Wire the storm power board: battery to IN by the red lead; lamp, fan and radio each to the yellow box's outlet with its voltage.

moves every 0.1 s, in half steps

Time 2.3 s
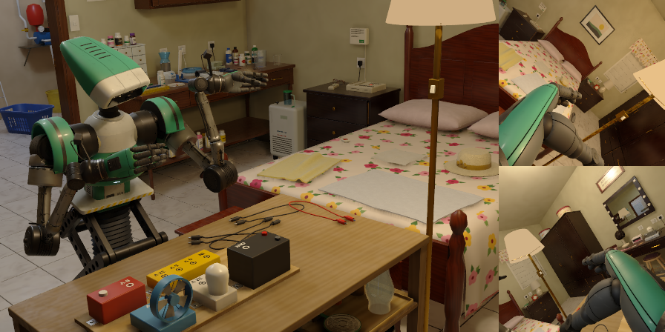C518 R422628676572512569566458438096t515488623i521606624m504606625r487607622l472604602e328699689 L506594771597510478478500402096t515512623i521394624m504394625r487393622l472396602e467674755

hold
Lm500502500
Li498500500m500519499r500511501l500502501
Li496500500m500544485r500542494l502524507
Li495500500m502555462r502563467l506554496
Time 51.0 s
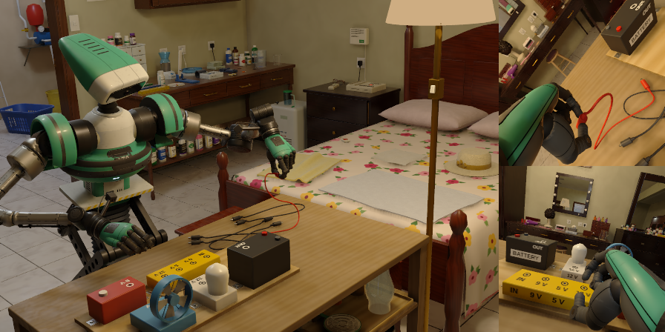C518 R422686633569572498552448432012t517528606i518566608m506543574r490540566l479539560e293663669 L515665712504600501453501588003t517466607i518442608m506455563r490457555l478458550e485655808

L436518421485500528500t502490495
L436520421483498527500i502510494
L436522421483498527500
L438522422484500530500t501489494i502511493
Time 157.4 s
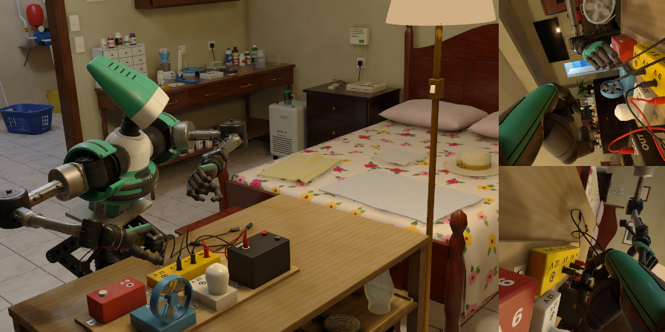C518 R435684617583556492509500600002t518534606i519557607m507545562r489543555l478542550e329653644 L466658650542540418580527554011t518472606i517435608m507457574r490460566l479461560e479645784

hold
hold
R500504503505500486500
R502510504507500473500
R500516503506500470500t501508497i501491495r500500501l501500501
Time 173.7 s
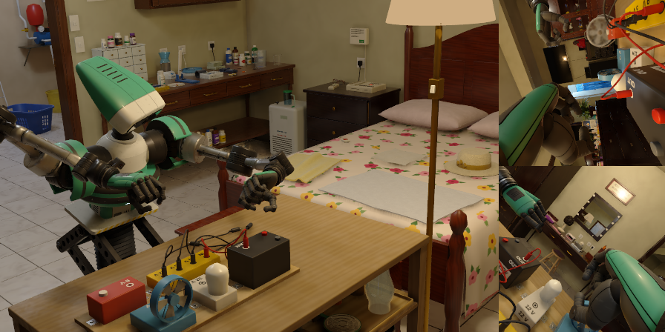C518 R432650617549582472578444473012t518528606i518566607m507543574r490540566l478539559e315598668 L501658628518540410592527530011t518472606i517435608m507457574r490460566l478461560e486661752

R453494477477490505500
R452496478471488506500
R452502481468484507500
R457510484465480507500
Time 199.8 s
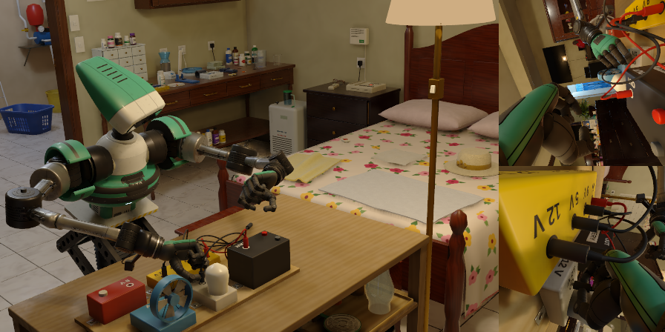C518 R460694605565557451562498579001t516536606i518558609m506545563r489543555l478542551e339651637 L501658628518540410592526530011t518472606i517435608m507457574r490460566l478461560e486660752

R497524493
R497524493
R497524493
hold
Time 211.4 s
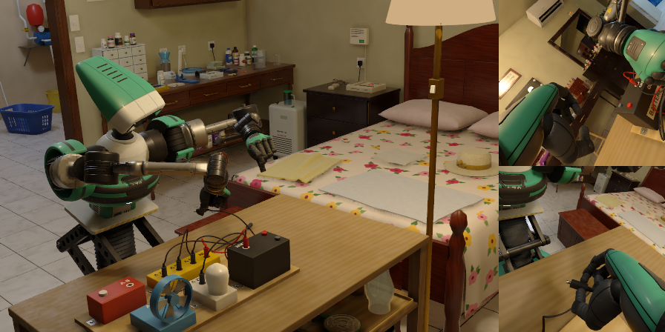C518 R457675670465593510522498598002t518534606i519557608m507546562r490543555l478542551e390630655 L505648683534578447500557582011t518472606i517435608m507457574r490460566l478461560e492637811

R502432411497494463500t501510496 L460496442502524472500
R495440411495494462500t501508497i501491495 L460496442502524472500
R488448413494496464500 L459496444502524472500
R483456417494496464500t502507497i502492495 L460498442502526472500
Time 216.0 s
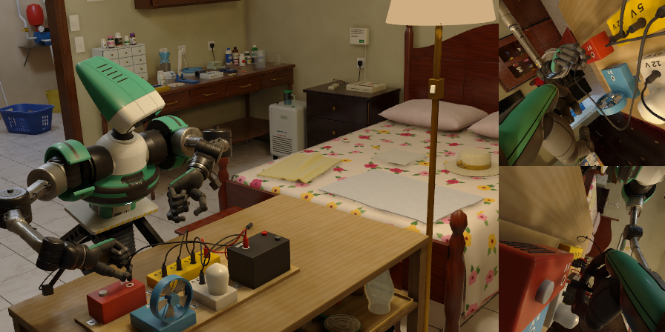C518 R417684596587550500499502600003t518534606i519557608m507546563r490543555l478542551e331651638 L457651606527539412594468515011t518472606i517435608m507457574r490460566l478461560e467638731

R500504500
R500506503
R500506503
R499506502
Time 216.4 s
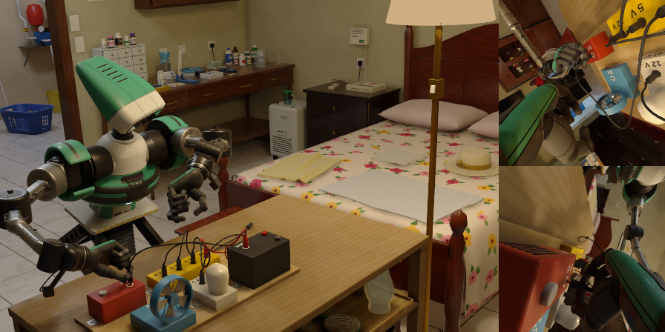C518 R417685596587550500499502600002t518534606i519557608m507546563r490543555l478542551e331651638 L457651606527539412594468515011t518472606i517435608m507457574r490460566l478461560e467638731

R498508499
R500510500
Rt502508497i502490494
Rt502510496i502489493
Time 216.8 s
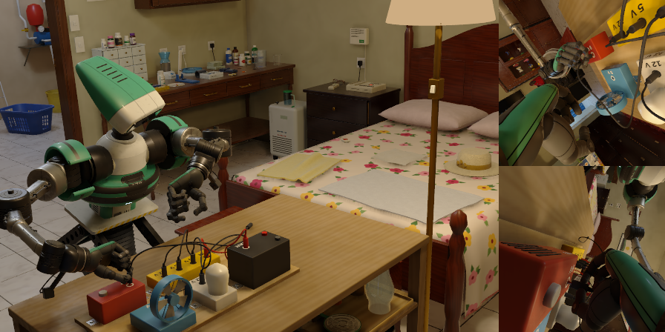C518 R417686596587550500499502600002t518534606i519557607m507546563r490543555l478542551e331652638 L457651606527538412594468515011t518472606i517435608m507457574r490460566l478461560e467638731

Rt503512495i503487492
Rt503514494i503486491
Rt504516492i504484489
Rt504518491i504483488
hold
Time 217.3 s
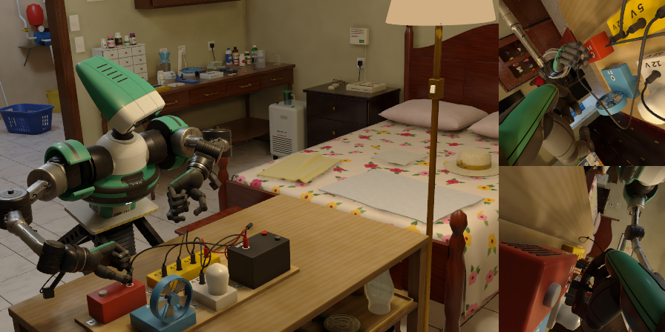C518 R417686596587550499499502600002t518534606i519557607m507546563r490543555l478542551e331652638 L457651606527538412594468515011t518472606i517435608m507457574r490460566l478461560e467638731

R497508498
R495512497
R497514498
R498516496 L498500499501500498500
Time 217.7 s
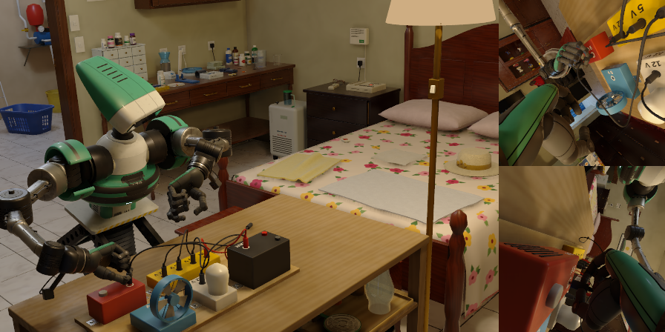C518 R417686596587550500499502600002t518535606i519557607m507546563r490543555l478542551e332652638 L457651606528538412594468515011t518472606i517435608m507457574r490460566l478461560e467638731

hold
R498514496499502502500
hold
hold
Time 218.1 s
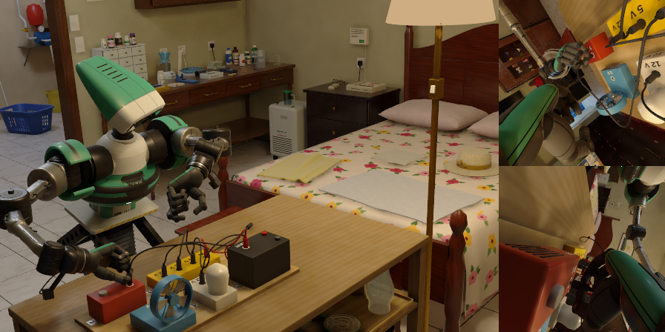C518 R417687596587550499500503600002t517535606i518557607m507546563r490543555l478542551e331652638 L457651606528539412593468515011t518472606i517435608m507457574r490460566l478461560e467638731

hold
R496516495
R496518495
R497522493
R497524493
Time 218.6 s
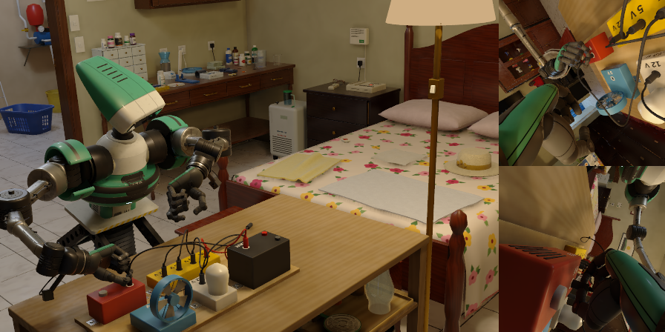C518 R417688596587550499500502600002t518535606i518558607m507546563r490543555l478542551e332652638 L457651606528539412593468515011t518472606i517435608m507457574r490460566l478461560e467638731

hold
hold
hold
hold
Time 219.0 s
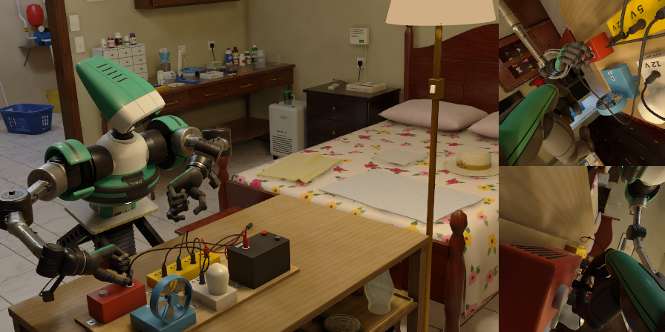C518 R417688596587549499500502600002t518535606i518558607m507546563r490543555l478542551e332652638 L456651606528538412593468515011t518472606i517435608m507457574r490460566l478461560e467638731

hold
R498512496
R498506496 L501502496
R498502499
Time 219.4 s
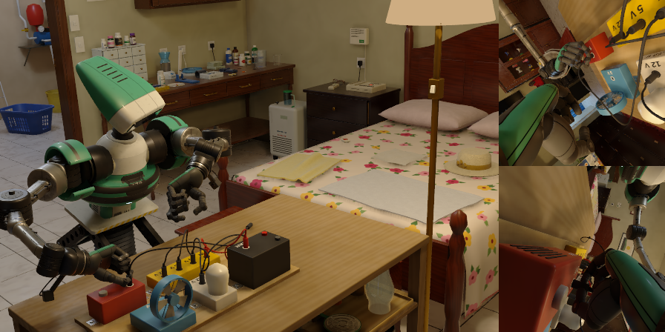C518 R417688596587550499500502600002t518535606i518558607m507546563r490543555l478542551e332652638 L457651606528539412593468515011t518472606i517435608m507457574r490460566l478461560e467638731

R500498500
R500494500
R500492500
Rt503515492i504483488
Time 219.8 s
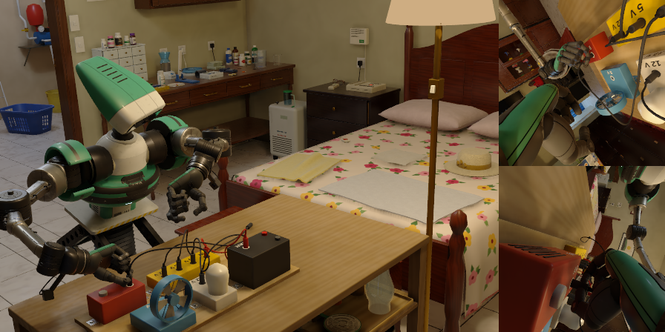C518 R417687596586550499500502600002t519535606i518557607m507546563r490543555l478542551e331652638 L457651606528539412593468515011t518472606i517435608m507457574r490460566l478461560e467638731

Rt502516492
R499494502t502517491i504482487
hold
hold
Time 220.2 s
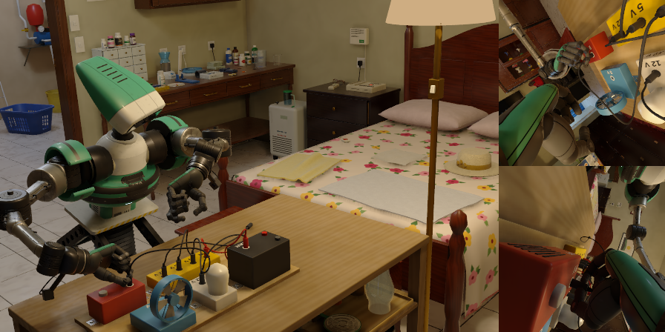C518 R417687596587550499500502600002t520535606i519557608m507546563r490543555l478542551e331652638 L457651606528539412593468515011t518472606i517435608m507457574r490460566l478461560e467638731

R499498502t501513494i503486491
R499500502t500505498i501495497
Rt500499500i500501500
Rt500499500
Rt501498500i500502500
Rt500498500i500502500
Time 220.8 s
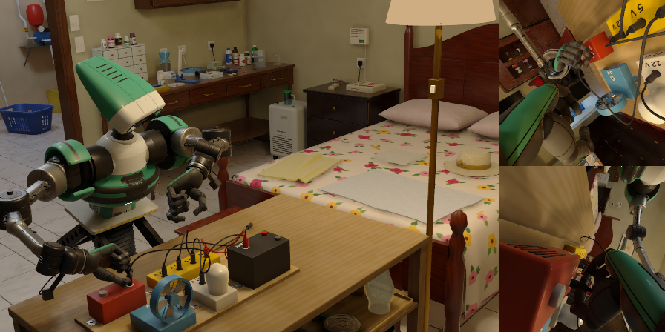C518 R417687596587550499500502600005t520533607i518559608m507546563r490543555l478542551e331652638 L457651606528539412593468515011t518472606i517435608m507457574r490460566l478461560e467638731

Rt500494501i499507500m500499502r500499502l500499501
Rt498494501m500499505l501497503
Rt498497500i499504500m500500506r500499505l500499504
R499502502t498500499m500500506r500499504l501498504
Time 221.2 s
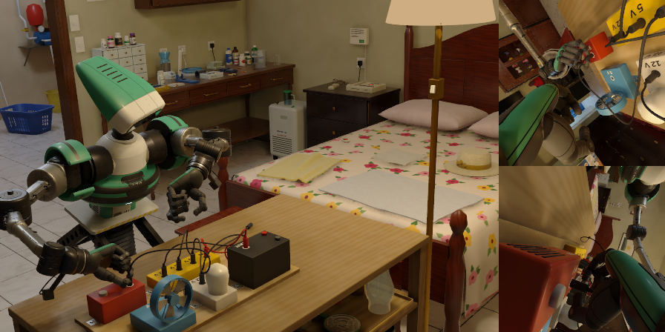C518 R417687596587550499500502600013t519527607i518565608m507544566r490542557l478540552e331652638 L457651606528539412593468515011t518472606i517435608m507457574r490460566l478461560e467638731

Rm500500505r500499507l501499505
Rm500499504
Rm500499503r500499504l500500503
hold
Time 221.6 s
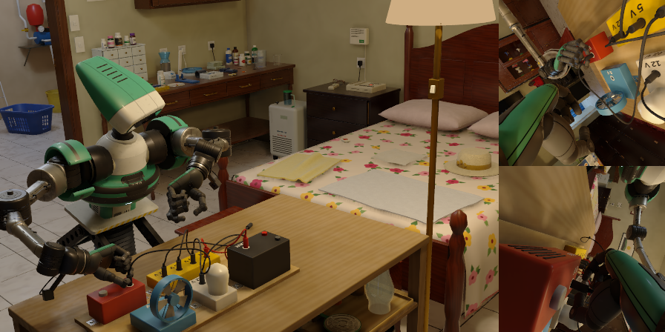C518 R417687596587550499500502600012t518528606i517566608m507544572r490541565l479539558e331652638 L457651606528539412593468515011t518472606i517435608m507457574r490460566l478461560e467638731

R490492500l500500501 L504496505500498503500
R477482501 L510488514503496510500
R464468502 L514484525505492518500
R457454502e471480506 L519484533505488523500
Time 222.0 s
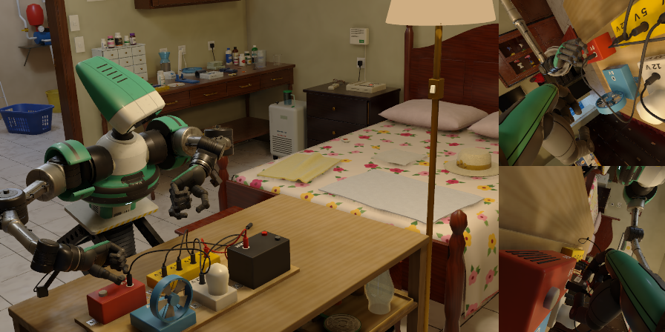C518 R414685596587550498500502600012t518528606i517566608m507543574r490540566l479539559e328651639 L458650608528541413594472517011t518472606i517435608m507457574r490460566l478461560e469637733

R467436509503502502500 L524488539508484527500e537490534
R492414521509506504500m500500501 L529490542510484531500e538490539
R513408536514512508500 L531490546510482531500
R529418550521518512500 L534490549509480533500
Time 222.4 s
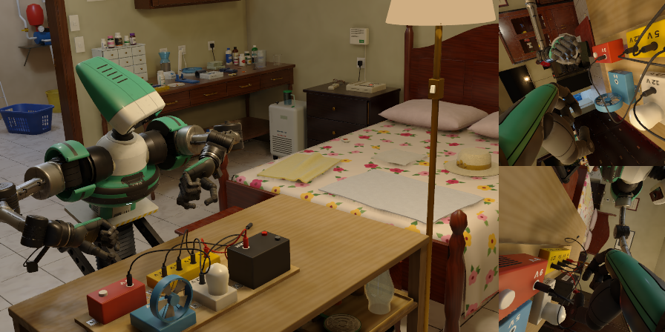C518 R410668600585553497505497600012t518528606i517566608m507543574r490540566l479539559e322647641 L464648617528553420596492528011t518472606i517435608m507457574r490460566l478461560e477636742

R537434558526522516500 L533490550509480533500
R539450562527524517500 L533494550509480533500
R541460563527524514500 L533496550508480530500
R541468563527524514500 L533496550508478530500e530490555
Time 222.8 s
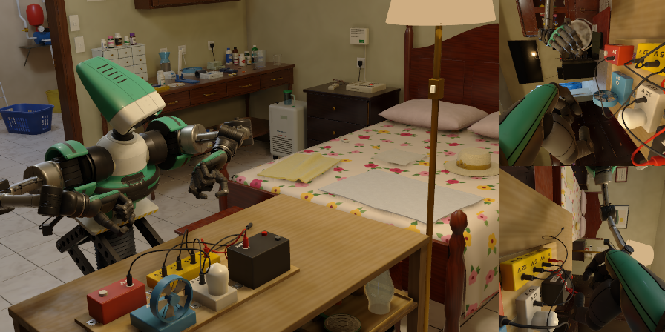C518 R418657612577563494523481595012t518528606i517566608m507543574r490540566l479539559e317645643 L471647628526563427590512543011t518472606i517435608m507457574r490460566l478461560e485636752

R543476564527524514500 L534494553508478530500e527488556
R543480564526524516500 L535492554506476529500e524488559
R543486564526524516500 L535496554506476529500e522490559
R544490566527524514500 L535496554506476529500
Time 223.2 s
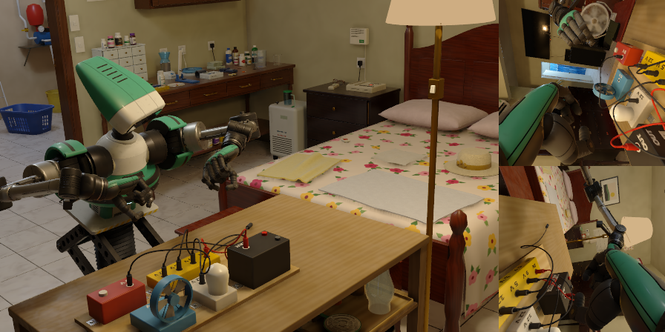C518 R426654623569572494540469587012t518528606i517566608m507543574r490540566l479539559e316643644 L477646638524571434578526556011t518472606i517435608m507457574r490460566l478461560e490633765

R544494563527524514500 L537498555505474528500
R544496563526524516500 L537498555505474528500
R545498564526524516500 L537498555503472527500
R547500565527524514500 L538498557503472527500e505482565
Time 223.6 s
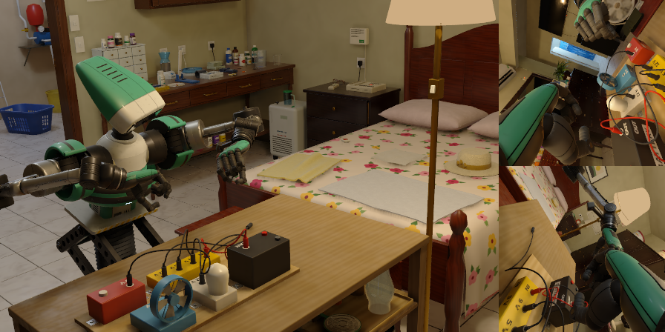C518 R436653638558582497560460569012t518528606i517566608m507543574r490540566l479539559e318641643 L485646651520578441557540572011t518472606i517435608m507457574r490460566l478461560e494632778

R545502564527524514500 L539498559504472525500
R544504566526524516500 L538498561503472524500
R545510564526524516500 L538504561503470524500
R547510562526524516500e534468497 L541500560501468523500
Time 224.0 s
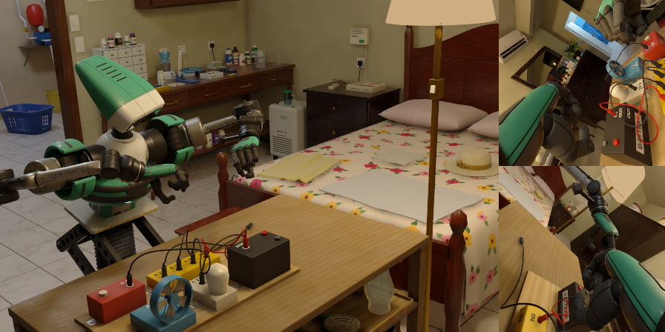C518 R444654651549587503574457552012t518528606i517566608m507543574r490540566l479539559e323636642 L492646662518582445536547581011t518472606i517435608m507457574r490460566l478461560e494629792

R547514562526524516500e536460498 L541500560499468522500e489488564
R545516564526524516500e540454502 L541502563501468520500
R544514566527524514500 L538496564499468519500
R543518567527524514500e549412525 L540506565499466519500
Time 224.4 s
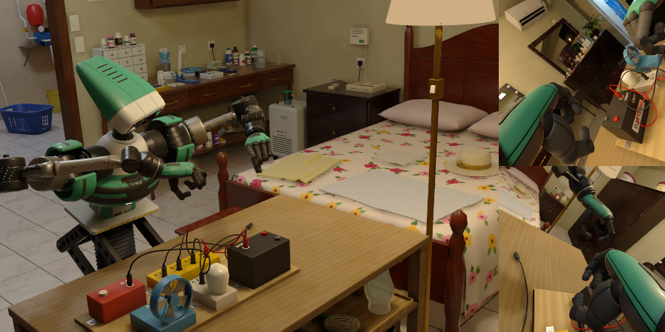C518 R455658666539591513587459527012t518528606i517566608m507543574r490540566l479539559e332627642 L502647677517584449505551586011t518472606i517435608m507457574r490460566l478461560e491628806

R544522566526522516500e558370553 L543504564496466517500
R544524558524524515500e569364573 L545506568497466515500
R547528555524526515500e578388577 L542508569495466514500
R546532557526526516500e583418573 L538510561495470511500
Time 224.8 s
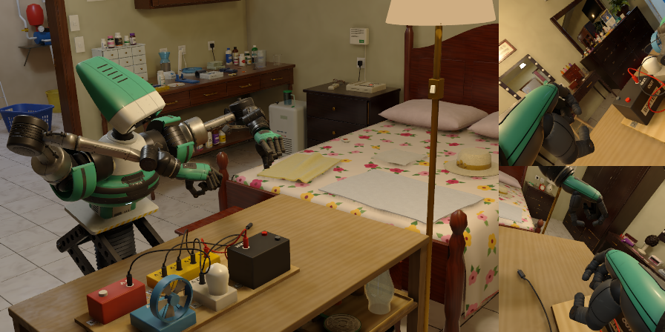C518 R464663679532591525594466505012t518528606i517566608m507543574r490540566l479539559e346602654 L511648691520585450478553582011t518472606i517435608m507457574r490460566l478461560e488633818

R544536558525526517500 L530512551494474508500
R545540561526526516500 L524516539497480505500
R545546564524524515500 L516514526498488503500
R545554564526524516500 L508508513
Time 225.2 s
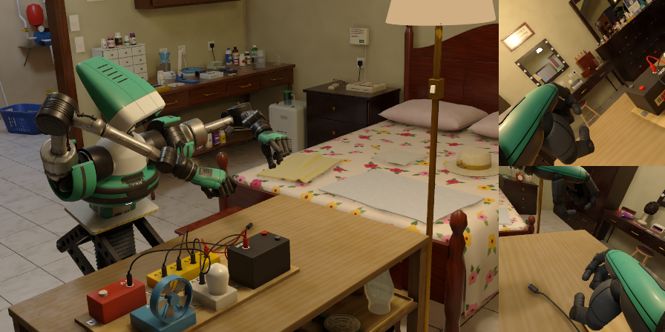C518 R473672692526589536596479482012t518528606i517566608m507543574r490540566l479539559e364593667 L516651700523584451464555576011t518472606i517435608m507457574r490460566l478461560e486639825

R544562563526524516500
R542572562524524515500
R538578557522522513500
R530580544519518511500e570548498
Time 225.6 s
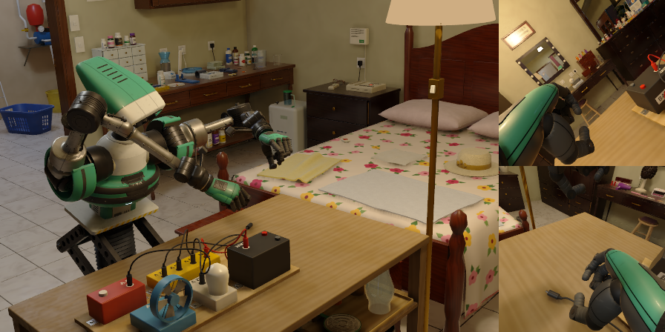C518 R481684704523586546594493466012t518528606i517566608m507543574r490540566l479539559e382596676 L516652700523584451464554576011t518472606i517435608m507457574r490460566l478461560e486639826

R520576531513512506500e553558476
R512566518506506502500
R506548509 L498500499
R502522504
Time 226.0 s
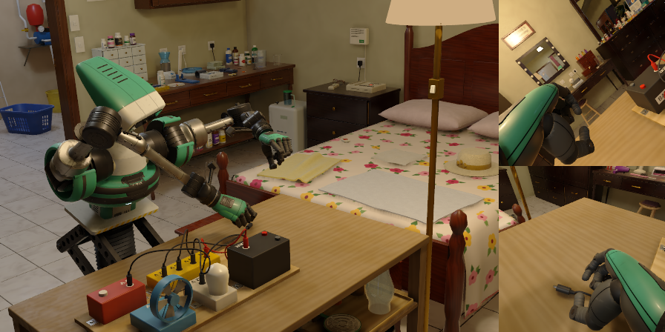C518 R485700710523583551591500459012t518528606i517566608m507543574r490540566l479539559e391607671 L516652700523584451464554576011t518472606i517435608m507457574r490460566l478461560e486639826

hold
hold
hold
hold
hold
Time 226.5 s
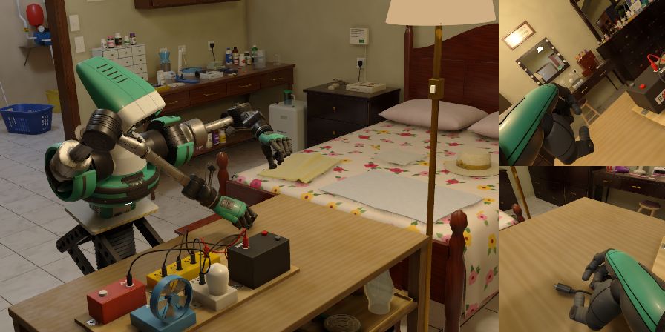C518 R485701710523583551591500459012t518528606i517566608m507543574r490540566l479539559e391608670 L516652700523584451464554576011t518472606i517435608m507457574r490460566l478461560e486639826

R500498497
hold
hold
R500500500
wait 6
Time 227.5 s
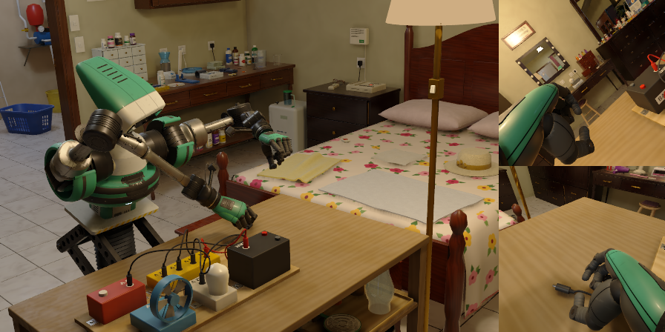C518 R485700710523583551591500459012t518528606i517566608m507543574r490540566l479539559e391608670 L516652700523584451464554576011t518472606i517435608m507457574r490460566l478461560e486639826

R500498500e499500502 Le501504498
Re498500503
hold
Re498500503 Le501508498
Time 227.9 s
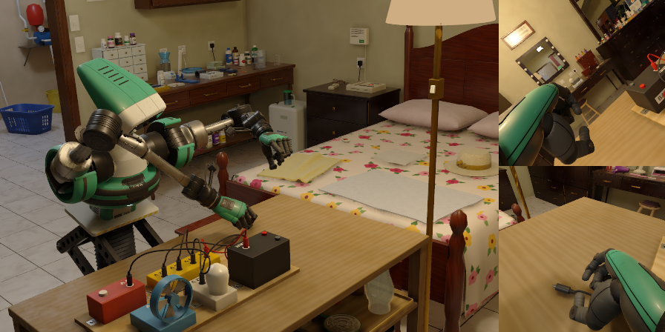C518 R485700710523583551591500459012t518528606i517566608m507543574r490540566l479539559e391608671 L516652700523584451464554576011t518472606i517435608m507457574r490460566l478461560e486640825

hold
Re498502503 Le502512497
R500496500 L500496500
Re497502505 Le502514497
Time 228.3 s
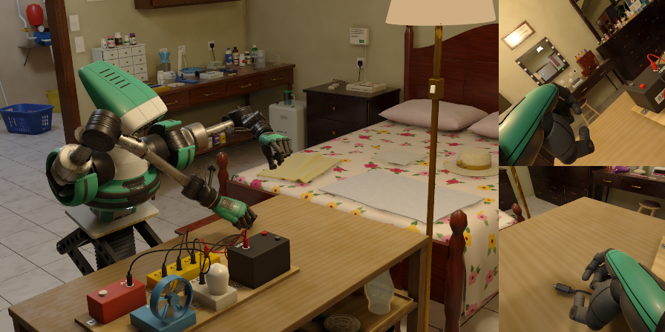C518 R485700710523583551591500459012t518528606i517566608m507543574r490540566l479539559e390608671 L516652700523584451464554576011t518472606i517435608m507457574r490460566l478461560e487642825

hold
Re497502505 Le504516498
Re495500507 Le504514498
hold
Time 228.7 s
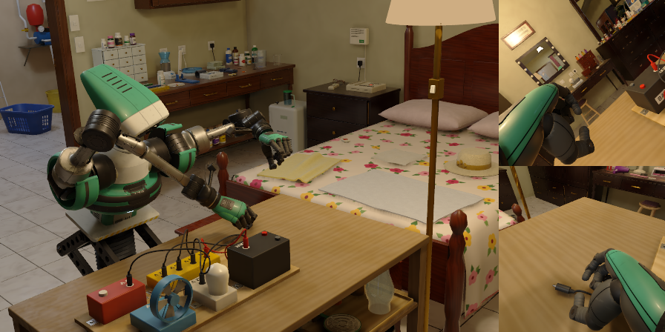C518 R485701710523583551591500459012t518528606i517566608m507543574r490540566l479539559e389608672 L516652700523584451464554576011t518472606i517435608m507457574r490460566l478461560e487645824

Re495502507 Le502514497
hold
Re496504509 Le505520496
R500496500
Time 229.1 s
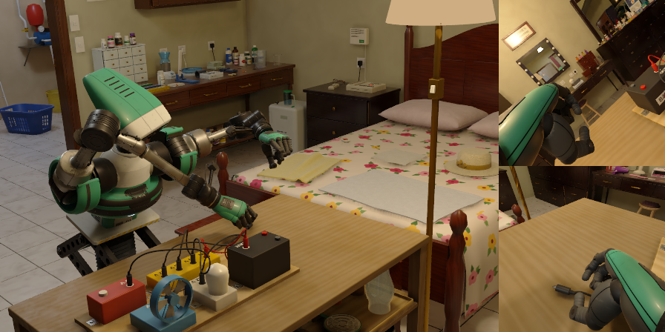C518 R485700710523583551591500459012t518528606i517566608m507543574r490540566l479539559e389608674 L516652700523584451464554576011t518472606i517435608m507457574r490460566l478461560e488647824

Re496504509 Le505520496
Re493502510 Le503516495
hold
Re494502508 Le503514495
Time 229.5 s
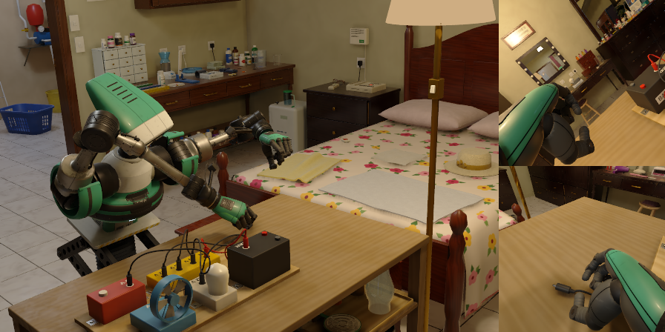C518 R485700710523583551591500459012t518528606i517566608m507543574r490540566l479539559e388609675 L517651700523584451464554576011t518472606i517435608m507457574r490460566l478461560e489650823

hold
Re496506509 Le503518495
hold
Re496506509 Le503516495
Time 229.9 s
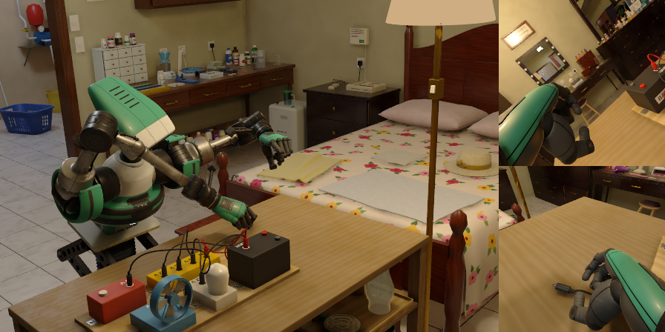C518 R485700710523583551591500459012t518528606i517566608m507543574r490540566l479539559e387610677 L516652700523584451464554576011t518472606i517435608m507457574r490460566l478461560e489653822

hold
Re495510497 Le503514495
Re493512485
Re494516481
